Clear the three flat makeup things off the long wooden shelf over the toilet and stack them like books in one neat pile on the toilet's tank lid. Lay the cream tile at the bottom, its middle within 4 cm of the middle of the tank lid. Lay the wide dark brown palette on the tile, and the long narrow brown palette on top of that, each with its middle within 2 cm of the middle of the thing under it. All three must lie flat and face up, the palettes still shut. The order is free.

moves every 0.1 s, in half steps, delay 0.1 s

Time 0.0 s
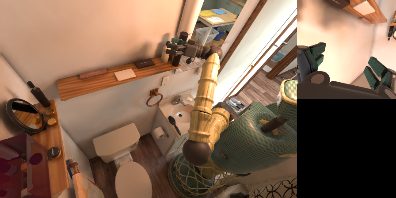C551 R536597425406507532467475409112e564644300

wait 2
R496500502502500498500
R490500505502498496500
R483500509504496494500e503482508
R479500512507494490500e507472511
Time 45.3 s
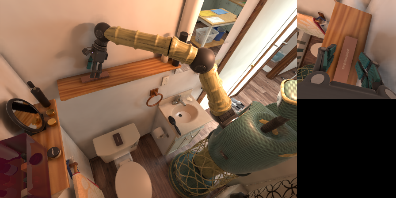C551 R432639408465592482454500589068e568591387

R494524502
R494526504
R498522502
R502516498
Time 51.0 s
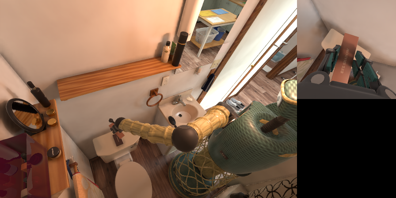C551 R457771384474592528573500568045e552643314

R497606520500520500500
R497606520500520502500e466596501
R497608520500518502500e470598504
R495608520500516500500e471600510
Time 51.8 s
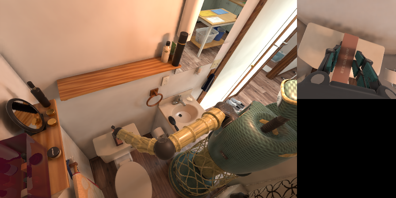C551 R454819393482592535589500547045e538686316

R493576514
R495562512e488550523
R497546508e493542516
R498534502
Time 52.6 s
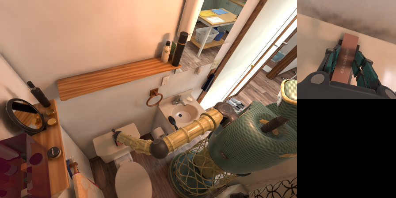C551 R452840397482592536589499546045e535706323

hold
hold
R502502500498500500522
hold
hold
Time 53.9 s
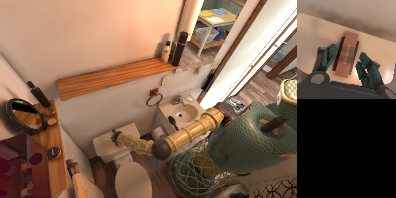C551 R455831390482592534589500546077e537699319

R513454429502500500525e543482435
R511464431e540488445
R506472442
R504478452
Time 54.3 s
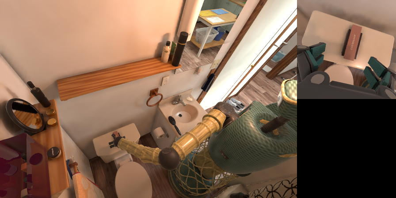C551 R457822375482592535589500546112e545693306

R503486464
R500488474
hold
R500498496
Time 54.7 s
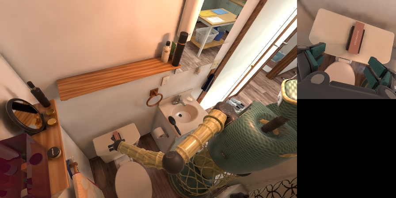C551 R457819368482592535589500546112e550691301

hold
hold
hold
hold
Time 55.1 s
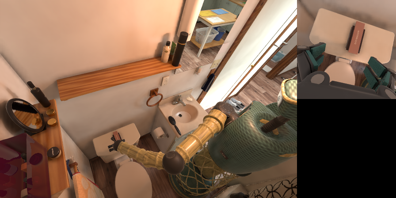C551 R457819368482592535589500546112e550691301

hold
hold
hold
hold
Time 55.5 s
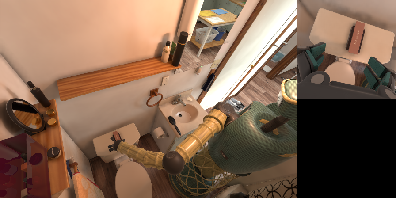C551 R457819368482592535589500546112e550691301

hold
hold
hold
hold
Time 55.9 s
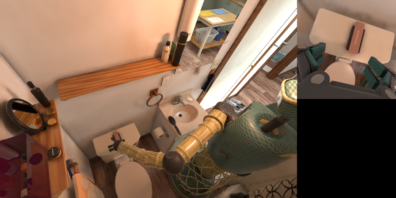C551 R457819368482592535589500546112e550691301

done
